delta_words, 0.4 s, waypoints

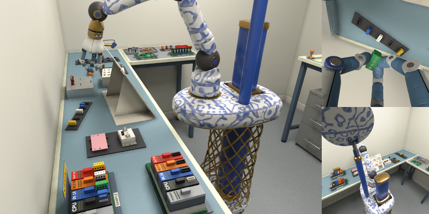R -309 341 1058, -27 95 15, 1 15 -99, 7, tips 0 -15 145, 5 8 142, -5 8 142. Base. Camera 578, 0 45 89, 100 0 0

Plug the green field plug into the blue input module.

R right 70 up 30 near 90 tipnear 6 ccw 3 tipleft 6 open 24t500531477i471478470m529478470 B500500500
